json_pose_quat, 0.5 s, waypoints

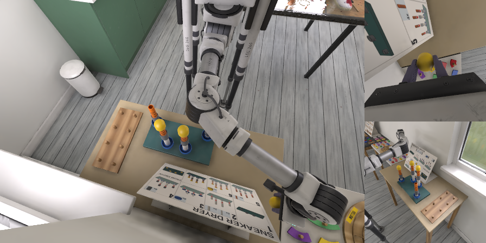R 803 280 164, 1 -1 -100, -99 16 -1, 38. Base. Camera 853 -4 815, -41 -13 -90, -19 98 -6
{"arm": {"position": [0.803, 0.280, 0.164], "rotation": [0.001, -0.647, 0.762, -0.006], "gripper": 0.038}, "base": [0.000, 0.000, 0.000]}

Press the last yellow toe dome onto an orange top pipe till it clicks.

{"arm": {"position": [0.720, 0.124, 0.253], "rotation": [-0.002, -0.684, 0.729, 0.000], "gripper": 0.025}}
